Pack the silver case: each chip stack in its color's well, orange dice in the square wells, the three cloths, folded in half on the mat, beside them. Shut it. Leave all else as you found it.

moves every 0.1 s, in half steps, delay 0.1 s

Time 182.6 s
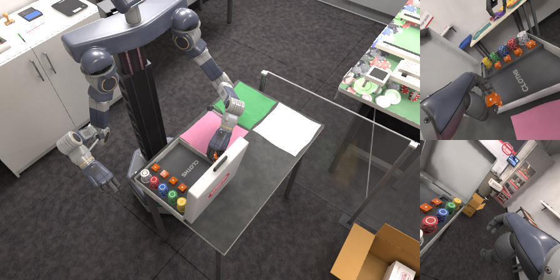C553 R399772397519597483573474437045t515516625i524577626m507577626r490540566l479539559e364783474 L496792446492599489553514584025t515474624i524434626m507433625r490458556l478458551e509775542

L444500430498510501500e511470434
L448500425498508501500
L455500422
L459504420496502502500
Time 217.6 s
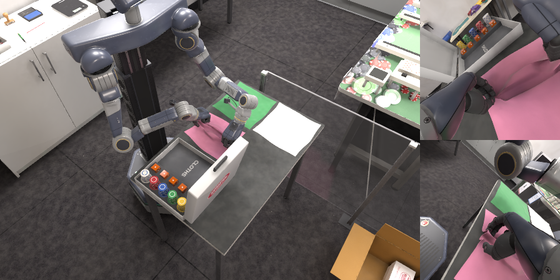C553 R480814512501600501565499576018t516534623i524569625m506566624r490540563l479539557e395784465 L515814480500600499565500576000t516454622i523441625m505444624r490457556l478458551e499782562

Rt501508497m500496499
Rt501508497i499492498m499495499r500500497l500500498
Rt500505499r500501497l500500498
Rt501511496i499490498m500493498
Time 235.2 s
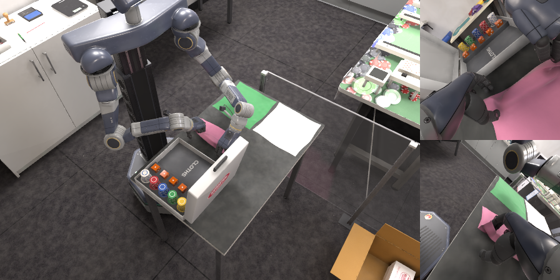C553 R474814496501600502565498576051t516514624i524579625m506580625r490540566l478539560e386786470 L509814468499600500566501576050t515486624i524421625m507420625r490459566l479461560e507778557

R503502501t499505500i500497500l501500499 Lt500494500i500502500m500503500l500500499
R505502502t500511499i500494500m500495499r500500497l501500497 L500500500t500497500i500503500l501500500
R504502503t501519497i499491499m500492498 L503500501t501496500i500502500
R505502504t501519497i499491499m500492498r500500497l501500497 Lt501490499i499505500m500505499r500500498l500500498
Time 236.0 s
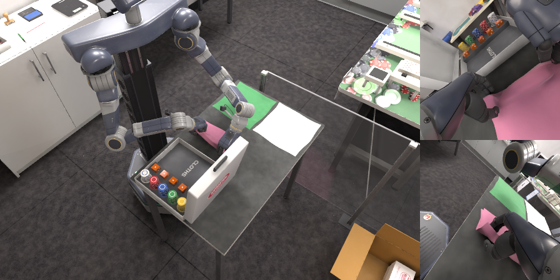C553 R476814497501600502565498576014t516537621i523565624m506566623r490540561l479539555e387785468 L510813468499600500566501576037t516479624i524427625m507427625r490460566l478461560e507778557

R503500505t500501500i500499500m500499500r500501502l500500502 L501500502t499497500m500505500r500500501
R503500505t500499501i500499501m500497501r500501501l500500501 L501500502t499498500i500504500m500504500r500500501
R505500504 Lt499497500i500504500m500504500
R505500504t499499501i501499501m500497501 L503500501i500504500m500505500
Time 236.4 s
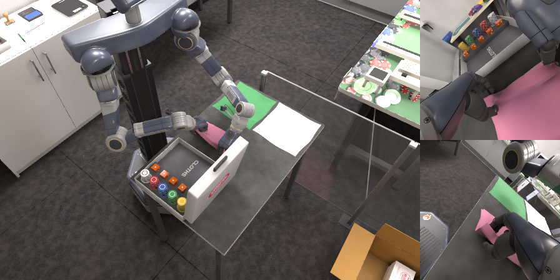C553 R477814498501600502565498576019t516531624i523564625m506566625r490540565l479539559e388785467 L510814468499600500566501575027t516475624i524432625m506433625r490460566l479461559e507778557

R505502504i500501500m501500500 Lt499497500i500504500
R504502503t500508498i500498499m500498499r500500499l500500499 Lt499497500i500504500m500504500
R505502504t501516496i499494499m500495498r500500497l500500497 L500500500t499496500i500504500
R505502504t501515496i499494499l501500497 L501500502t499496500i500505500m500505500
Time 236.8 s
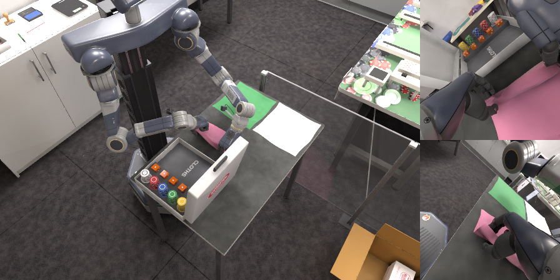C553 R478814499501600502565498576015t516533624i523563624m506564624r490540565l479539559e390784466 L511813468499600500566501576020t516472624i524437625m506438625r490460566l479461559e507778557

R504500503t501514495i499494498m500494498r500500497 L501500502t499495500i500505500m500505500
R504500503t501511496i499493498m500494498r500500497l501501498 L500502500t499495500i500505500m500505500
Rl500500498 Lt499495500i500505500m500505500
Rr500500497l500500498 L500502500t499498500i500505500m500506500
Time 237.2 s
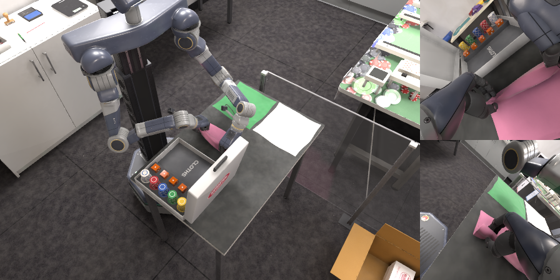C553 R479814500501600502565498576000t516544621i523558624m506558623r490540561l479540556e391784465 L511813468499600499566501576012t516470625i524443626m507442626r490460566l479461559e508778557

Rt501510496i499493498m499494498l500500498 Li500506500m500507499
Rt501511496r500501497l500501498 Lt499499499i500506499m500507499
Rl500501498 Li500507499m500507499
Ri499492498m500494498r500501498 Lt499496499m499504499
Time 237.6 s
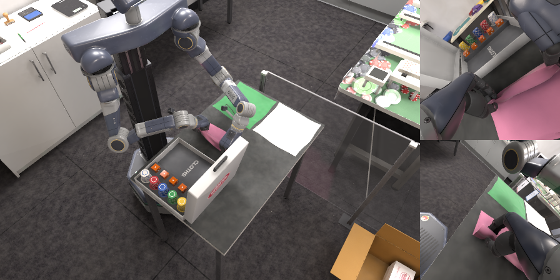C553 R479814500502600502565498576000t515543621i523558624m506558623r490541558l479540553e391784465 L511813468499600500566501575006t516469625i524449625m507448626r490460566l479461559e508778557

Rt502512495i499492497r500501498l500501499 Lt500488497i498503498m499504497r500500499l500500499
Rm500493497l500501499 Lt501480494i497506497m499507495r500500497l500500498
R499496503t502513495i499492497r499501499 L499496503t502476492i497509496m499509495l501500497
R499486503r499501499l500501499 L499486503499500498500i497510496r500500497
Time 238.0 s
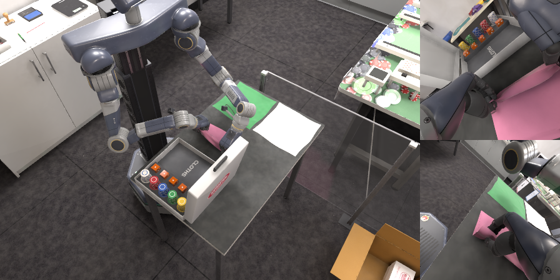C553 R479814500502600502566498576000t515543621i523557624m506558624r490542556l478541551e391784465 L511813468499600500566501575000t516465624i524450625m507451624r490460564l479461558e508778557

R499474503498500501500 L502472504r500500497l501499497
R500464504 L503460505499500498500t502479492i496510496m499509495r500500497e517488502
R500458504498500501500r500501500 L502452504498500496500t502479492r500500497l500500498e521486502
R499456503498500501500i499491497m500492497 L501450502498500496500i497511495r500500497l500500498
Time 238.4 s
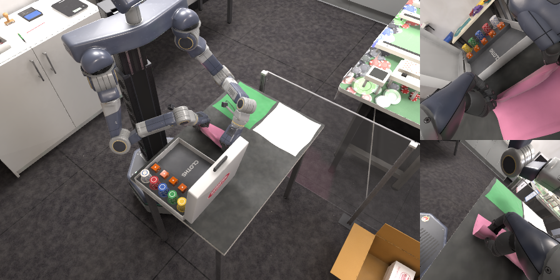C553 R480807500501600501565499576000t516544622i523557625m506558624r490542556l478542551e393783462 L512807469501600499566500576000t516464624i523451625m507451624r490460561l479460555e509776557

R500456500 L498452501498500496500t502478492m498509495l500500498
R498456496498500501500 L496452497495500496500r500499498l500499498
R495456494t502514495 L495452496495500496500
R493456490 L492452493495500496500m497510495r499499498l500499499
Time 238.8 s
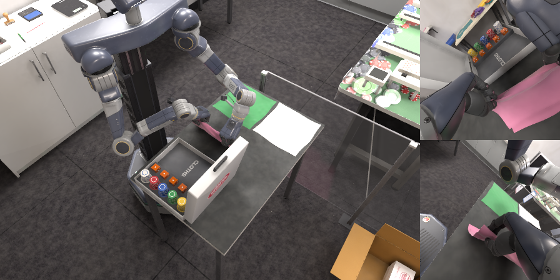C553 R480798500500600500565500576000t516543622i524556625m506558625r490543556l478542551e398780458 L512796469504600496565500576000t516463624i524451625m508451625r491460558l479460552e513774557

R493458490m499491496e516482474 L491452491495500496500i496512495r499499499
R493458490t502514494i498491497 L491454491495500496500l500499499
R493460490i498490497 L493458490495500496500r500498499
R494466492 L494462492497500495500
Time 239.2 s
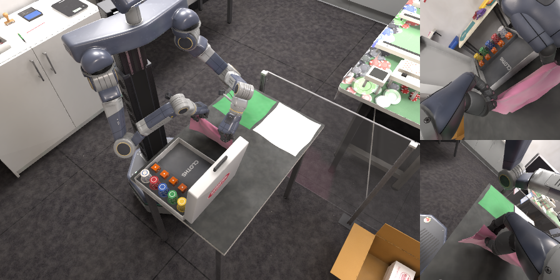C553 R478788497500600500566500576000t516544622i524557625m506558625r490543556l478542551e402777452 L511786466508599493565500576000t516464624i524451625m508451625r490459557l478459551e517771554

R495472494m500490496 L495468494498500496500t501477491
R494480496t502515494 L495478496496500497500
R496488497 L496486497
hold
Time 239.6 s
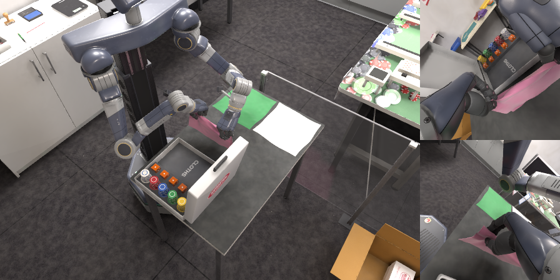C553 R478783496500600500566500576000t515544622i524556625m506557625r490543556l478542551e404774450 L511780465510599491565500576000t516464624i524451625m508452625r490457556l478458551e519769552

Ri497490496m499490495
hold
hold
hold
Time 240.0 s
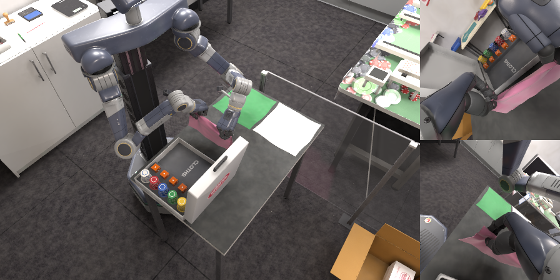C553 R478783496500600500565500576000t515544622i523556625m506557625r490543556l478542551e404774450 L511779465510599490565500576000t516464624i524451625m508452625r490457556l478458551e520768552

hold
hold
hold
hold
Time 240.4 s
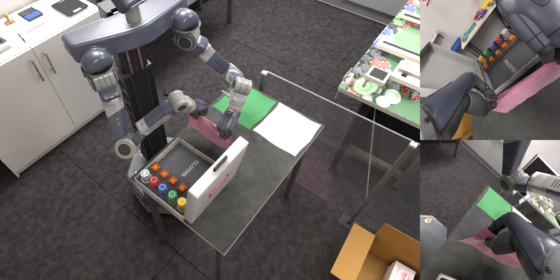C553 R478783496500600500565500576000t515544622i523556625m506557625r490543556l478542551e404774450 L511779465510599491565500576000t516464624i524451625m508452625r490457556l478458551e520768552

hold
hold
hold
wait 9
R495498494 L495498494
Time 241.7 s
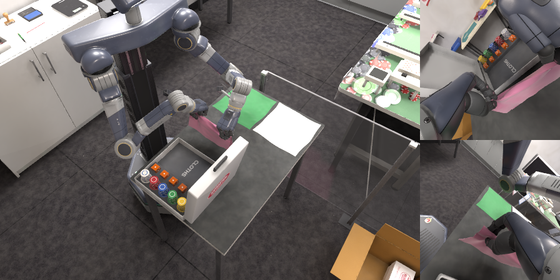C553 R478783496500600500565500576000t515544622i523556625m506557625r490543556l478542551e404774450 L511779465510599491565500576000t516464624i524451625m508452625r490457556l478458551e520768552

R490498485 L490498485
R484500477 L484500474
R481500472 L480500470
R479498468 L478498466e510486472
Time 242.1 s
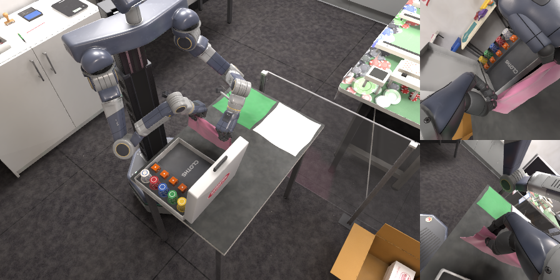C553 R476783493500600500565500576000t515544622i523556625m506557625r490543556l478542551e402775449 L509779461510599491566500576000t516464624i524451625m508452625r490457556l478458551e520768549

R479498468 L480498465
R482498469 L481498467500500500500
R481500467 L479498468
R481500467 L479500468
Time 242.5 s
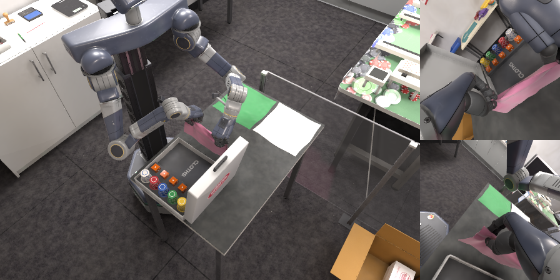C553 R472782485500600500566500576000t515544622i523556625m505557625r490543556l478542551e397776449 L505779454510599491566500575000t516464624i524451625m508452625r490457556l478458551e522765543

R482502469 L481502467
R482508469 L484508468
R483514471 L485516472
R488520477 L488524477
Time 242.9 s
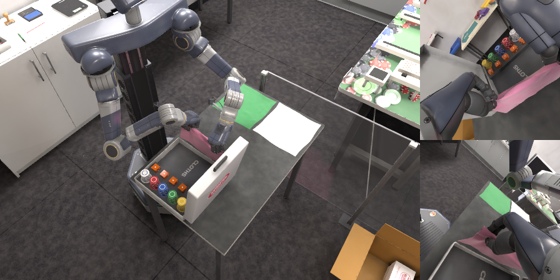C553 R468783478500600500566500576000t515544622i523556625m505557625r490543556l478542551e392777450 L501780446510599491566500576000t516464624i524451625m508452625r490457556l478458551e521763536

R491528482 L491530482
R492530484 L492532484
R492532484 L490532485
R489532483500500500500 L487532484501500497500
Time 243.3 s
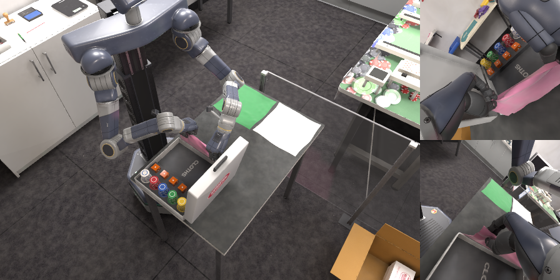C553 R466789473500600500566500576000t515544622i523556625m505557625r490543556l478542551e388779454 L499787441510599491565500576000t516464624i524451625m508452625r490457556l478458551e519765534

R487528484502500499500 L486532482
R484526481502500499500e478506518 L484528481
R481526481502500499500e478506518 L482526482501500497500
R482526482503500496500e481510523 L482526482503500496500
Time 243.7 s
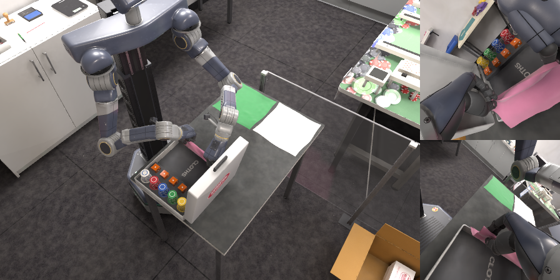C553 R464796468501600501565499576000t515544622i523556625m506557625r490543556l478542551e383781458 L496794437511599492566499576000t516464624i524451625m508452625r490457556l478458551e517766532

R481526481 L481526481
R480524479502500499500 L481526481501498497500
R478522480502500499500 L479526481
R478522480504500498500 L479524481502500499500
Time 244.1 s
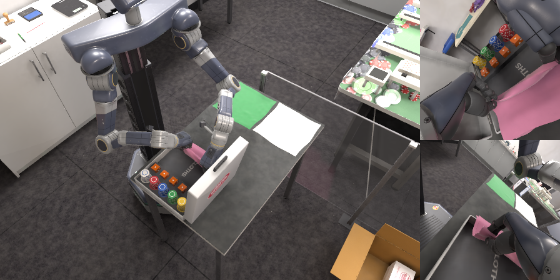C553 R460802464503600503565496575000t515544622i523556625m506557625r490543556l478542551e379784464 L492800432513599494565496576000t516464624i524451625m508452625r490457556l478458551e515765527

R478520480 L478522480504500498500
R477518478501500497500 L479522477e493488474
R479518477501500497500 L479522477501500497500
R481516481502500499500 L481516481501500497500
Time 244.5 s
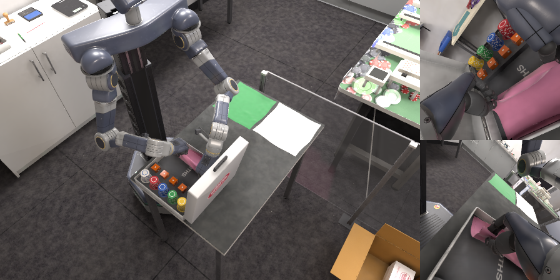C553 R455807459504600505565494575000t515544622i523556625m506557625r490543556l478542551e377785469 L488806427514599496565493576000t516464624i524451625m508452625r490457556l478458551e513764522

R483512484502500499500 L484512486
R487508489 L488510490
R490506494 L492508493499500498500
R494502496500500500500
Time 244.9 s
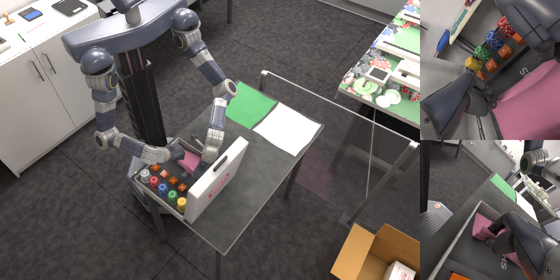C553 R452810455505600506565492575000t515544622i523556625m506557625r490543556l478542551e376785470 L484810423515599497565492576000t516464624i524451625m508452625r490457556l478458551e510763518

L498500501
hold
hold
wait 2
R502500504
